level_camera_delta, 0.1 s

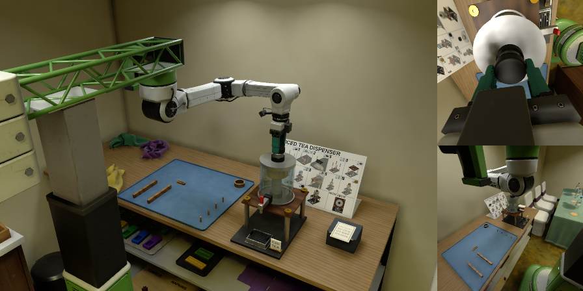R 238 679 1432, -1 100 0, -52 -1 -85, 53. Base. Camera 1073, -1 42 91, 100 2 0

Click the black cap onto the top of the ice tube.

R500506500500500500490 B500500500
